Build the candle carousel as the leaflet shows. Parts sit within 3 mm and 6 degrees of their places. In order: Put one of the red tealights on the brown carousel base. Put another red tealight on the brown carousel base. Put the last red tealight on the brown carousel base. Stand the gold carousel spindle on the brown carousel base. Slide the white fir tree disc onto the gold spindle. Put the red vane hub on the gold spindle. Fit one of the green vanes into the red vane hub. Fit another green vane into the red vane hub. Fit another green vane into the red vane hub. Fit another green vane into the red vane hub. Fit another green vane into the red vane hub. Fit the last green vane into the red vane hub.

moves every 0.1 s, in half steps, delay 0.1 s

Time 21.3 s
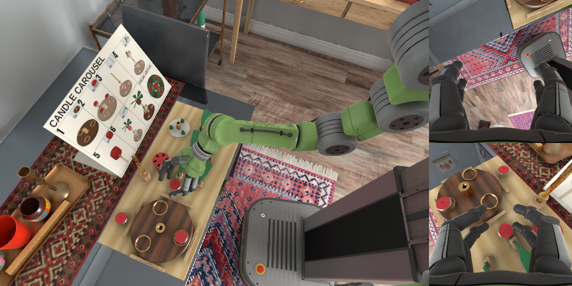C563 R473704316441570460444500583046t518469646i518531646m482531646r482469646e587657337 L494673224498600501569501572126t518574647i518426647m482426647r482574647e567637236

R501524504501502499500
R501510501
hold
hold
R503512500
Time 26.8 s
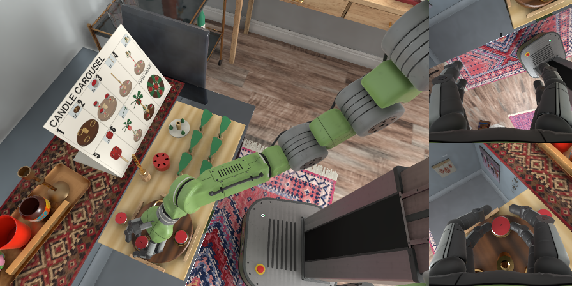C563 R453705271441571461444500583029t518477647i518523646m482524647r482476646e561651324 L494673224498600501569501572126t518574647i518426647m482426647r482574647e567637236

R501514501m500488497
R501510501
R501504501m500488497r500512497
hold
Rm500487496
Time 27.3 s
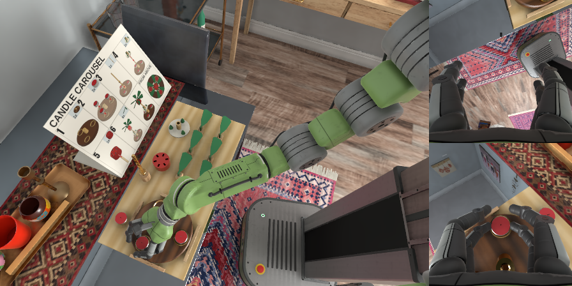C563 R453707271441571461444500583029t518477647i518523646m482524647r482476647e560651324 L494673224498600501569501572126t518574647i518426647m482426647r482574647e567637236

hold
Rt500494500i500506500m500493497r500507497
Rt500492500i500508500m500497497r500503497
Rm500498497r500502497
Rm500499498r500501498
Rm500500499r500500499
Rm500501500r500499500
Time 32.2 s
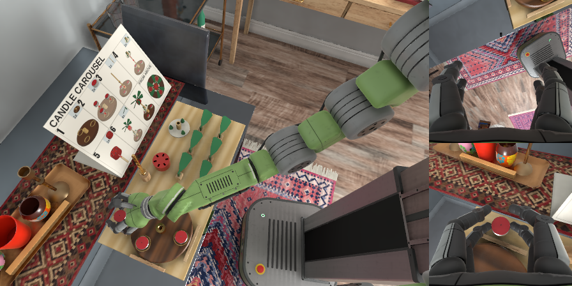C563 R435702292423564498498500600029t518477647i518523647m482525647r482475647e555648321 L494673224498600501569501572126t518574647i518426647m482426647r482574647e567637236

R537476511500492500500r500504499
R544482512501490501500m500495499r500505499
R550490515501490501500m500495499
R557498516500488500500
R565506519500488500500m500495498r500506498
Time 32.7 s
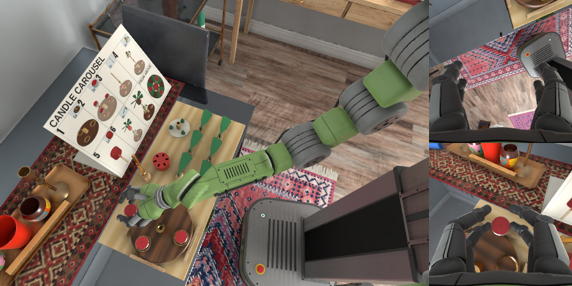C563 R446697295424564492489499599029t518477647i518523647m482525647r482475647e568653328 L494673224498600501569501572126t518574647i518426647m482426647r482574647e567637236

R568512519499486501500m500494498
R560518516499488501500
R547524515500490500500r500506498
R530530510500492500500m500493498r500507498
R517534505
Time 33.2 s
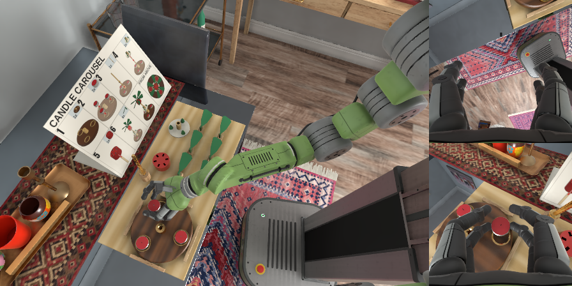C563 R462701299425564483478499597029t518477647i518523647m482525647r482476647e582656333 L494673224498600501569501572126t518574647i518426647m482426647r482574647e567637236

R507522501500498500500
Rm500493498
Rr500508498
Rm500492498
hold
R503506500
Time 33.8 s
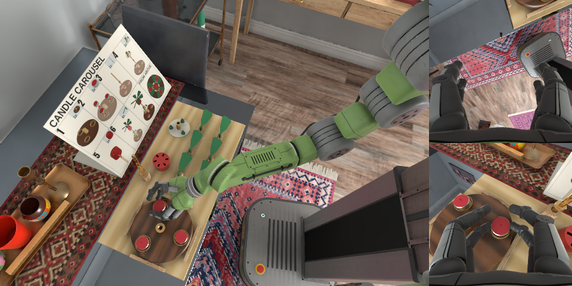C563 R463704299425564482476499597029t518477647i518523647m482524647r482476647e583656334 L494673224498600501569501572126t518574647i518426647m482426647r482574647e567637236

R503510500r500509498
R500512500m500491498
R500512500
hold
Rr500510498
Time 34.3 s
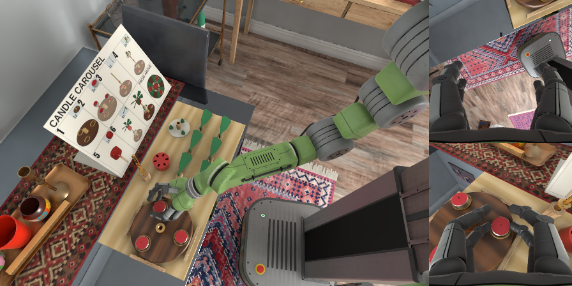C563 R463707299425564482476499597029t518477647i518523647m482524647r482476647e582657333 L494673224498600501569501572126t518574647i518426647m482426647r482574647e567637236

Rm500490498r500510497
hold
Rt500497500i500503500m500493498r500507497
Rt500492500i500508500m500499498r500501498
Rm500500498r500500498
Rm500501498r500499499
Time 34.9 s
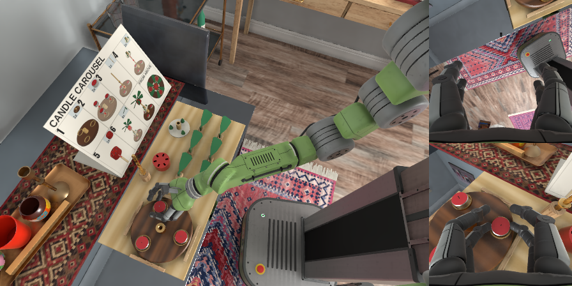C563 R463707299425564482476499597039t518472647i518527647m482525646r482475646e582657333 L494673224498600501569501572126t518574647i518426647m482426647r482574647e567637236

Rm500502499r500499499
Rm500502500r500498500
R501498501m500504501r500497501
R503484503r500496501
R504468504m500503501
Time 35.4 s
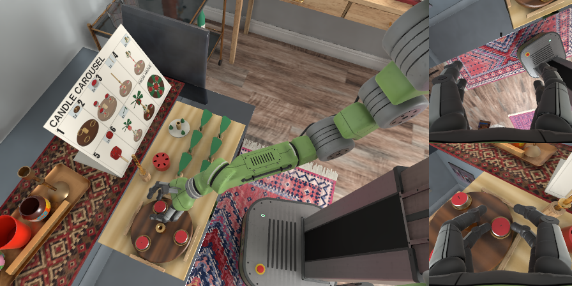C563 R463706299425564482476499597045t518469647i518531647m482528646r482472646e583657334 L494673224498600501569501572126t518574647i518426647m482426647r482574647e567637236

R509454514r500498501
R513448527e520500508
R519448541e526500511
R523452551e530496510
R520454554e526494508
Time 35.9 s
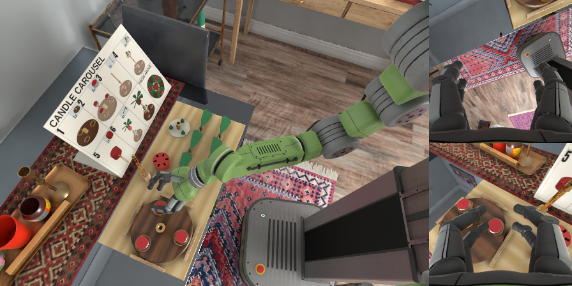C563 R466693306425564482476500597045t518469647i518531647m482530646r482469647e589656336 L494673224498600501569501572126t518574647i518426647m482426647r482574647e567637236

R513460552
R501462548
R486462545
R474464541
R465462539
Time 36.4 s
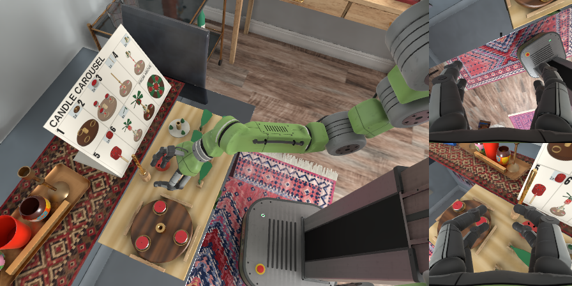C563 R466682319425564482476500597045t518469647i518531647m482530646r482469647e588654337 L494673224498600501569501572126t518574647i518426647m482426647r482574647e567637236

R459462536
R457466533
R466486526
R480504517
R493510507
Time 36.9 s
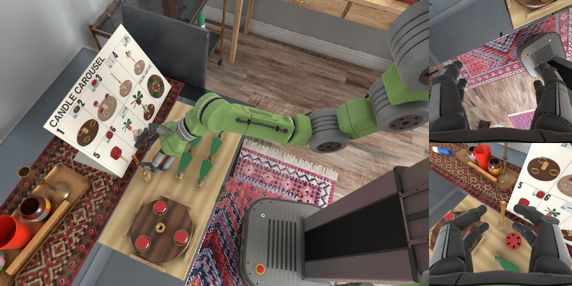C563 R456674328425564482476500597045t518469647i518531647m482530646r482469647e578653337 L494673224498600501569501572126t518574647i518426647m482426647r482574647e567637236

hold
hold
hold
hold
hold
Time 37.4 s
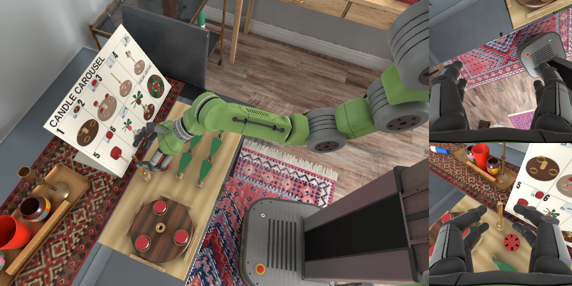C563 R455675328425564482476499597045t518469647i518531647m482530646r482469647e578653337 L494673224498600501569501572126t518574647i518426647m482426647r482574647e567637236

R490508499t500505500i500495500m500495500r500505500
R480516495
R474520492t500505500i500495500r500505500
R474518492t500505500i500495500m500496500r500505500
R477518495t500502500i500498500m500499500r500502500
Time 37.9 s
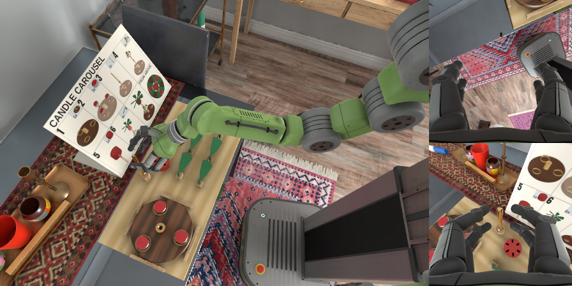C563 R450679327425564482476500597033t518476647i518525647m482525646r482475647e573652337 L494673224498600501569501572126t518574647i518426647m482426647r482574647e567637236

R482516496t500507498i500489497m500489497r500511497
R490508496t500502500i500498500m500498500r500502500
R499504499t500505499i500494498m500494499r500507498
Rt500498501i500503501m500502501r500497501
Rm500502501
Rt500501500i500500501m500500501r500500501
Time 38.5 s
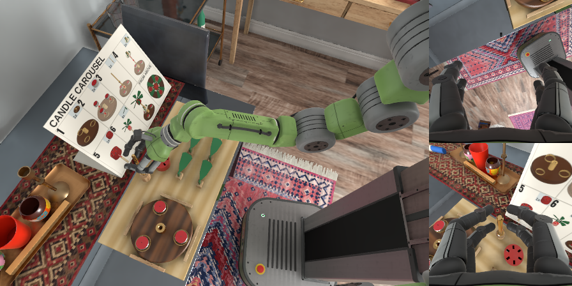C563 R447681326425564482476499597026t518479646i518521646m482521646r482480646e570652337 L494673224498600501569501572126t518574647i518426647m482426647r482574647e567637236

Rt500504501i500497501m500497501r500504501
Rt500504500m500496500
Rt500505500i500496500m500495500r500505500
Rt500505500i500495500m500495500r500506500
Rt500505500i500495500m500495500r500506500
Rt500505500i500495500m500495500r500506500
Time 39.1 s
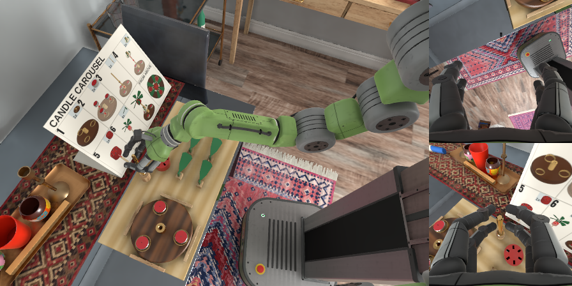C563 R447681326425564482476499597012t518487647i518515647m482515647r482487647e570652337 L494673224498600501569501572126t518574647i518426647m482426647r482574647e567637236

Rt500505500i500495500m500495500r500506500
Rt500505500i500495500m500499500r500501500
Rt500505500i500495500m500500499
R503500500i500495500m500500499
R503488500t500503499i500495498m500493498r500508497
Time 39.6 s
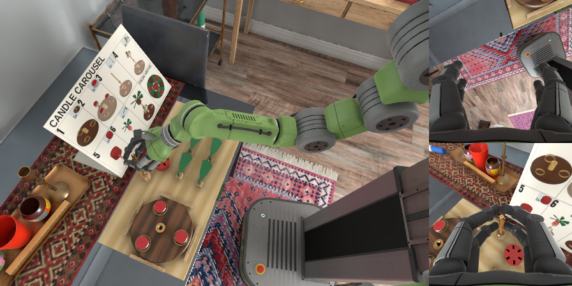C563 R447681326425564482476499597000t518494647i518508647m482513647r482489648e571652337 L494673224498600501569501572126t518574647i518426647m482426647r482574647e567637236

R500474500t500511493i500482490m500479491r500522489
R500466500t500506496i500490494m500487495r500514494
R501464499t500502499i500497498m500494498r500507497
R504460499
R504456496t500501499i500498499
